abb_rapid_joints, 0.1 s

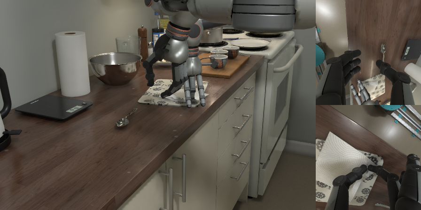R joints 79 5 -91 46 -94 81 100, 651 -13 23, -3 4 -100, -52 85 5, 0, tips 0 -12 142, 23 93 137, 0 6 143, -23 89 140. L joints 96 50 -98 92 -99 72 41, 636 278 153, 34 -2 -94, 94 -6 34, 37, tips 0 28 144, 23 -26 147, 0 -26 147, -23 -26 146. Torso joints 772. Base. Camera 225 1188 465, 39 -85 -35, -91 -41 -2
T_ROB_R: MoveAbsJ [78.9,5.3,-90.7,46.3,-93.8,80.9,99.7], vmax, fine, tool0;
T_ROB_R: g_MoveTo 0.1;
T_ROB_R: Set_thumb [0.0,-12.0,142.5];
T_ROB_R: Set_index [23.0,93.2,137.0];
T_ROB_R: Set_middle [0.0,5.8,142.6];
T_ROB_R: Set_ring [-23.0,89.4,139.7];
T_ROB_L: MoveAbsJ [96.3,49.8,-98.0,92.0,-99.0,71.6,41.0], vmax, fine, tool0;
T_ROB_L: g_MoveTo 36.6;
T_ROB_L: Set_thumb [0.0,27.9,144.4];
T_ROB_L: Set_index [23.0,-26.4,147.1];
T_ROB_L: Set_middle [0.0,-26.4,147.1];
T_ROB_L: Set_ring [-23.0,-26.3,146.3];
Set_torso [771.9];
Set_base [0.0,0.0,0.0];

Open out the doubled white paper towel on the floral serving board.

T_ROB_R: MoveAbsJ [78.3,6.0,-89.6,45.5,-92.4,80.7,97.8], vmax, fine, tool0;
T_ROB_R: g_MoveTo 0.0;
T_ROB_R: Set_thumb [0.0,-8.5,142.2];
T_ROB_R: Set_index [23.0,87.2,141.0];
T_ROB_R: Set_middle [0.0,2.6,142.2];
T_ROB_R: Set_ring [-23.0,89.5,139.3];
T_ROB_L: g_MoveTo 36.2;
T_ROB_L: Set_thumb [0.0,27.5,144.3];
T_ROB_L: Set_index [23.0,-26.3,147.2];
T_ROB_L: Set_middle [0.0,-26.3,147.2];
T_ROB_L: Set_ring [-23.0,-26.1,146.3];
Set_base [0.0,0.2,0.0];
